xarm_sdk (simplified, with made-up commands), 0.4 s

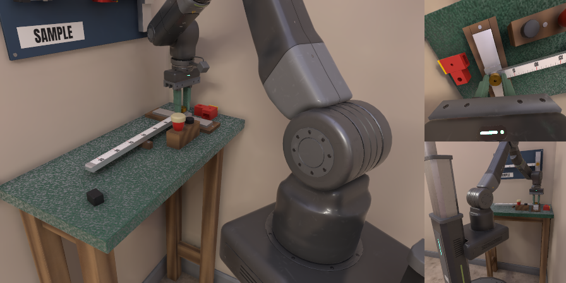R 620 -42 897, 0 0 -100, -30 95 0, 27. Base. Camera -176 396 1241, 73 -51 -45, -55 -83 5
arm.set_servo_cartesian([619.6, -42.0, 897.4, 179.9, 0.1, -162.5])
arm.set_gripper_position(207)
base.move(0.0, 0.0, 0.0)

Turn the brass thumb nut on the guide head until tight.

arm.set_servo_cartesian([619.3, -42.2, 897.6, 180.0, 0.1, -165.1])
arm.set_gripper_position(323)
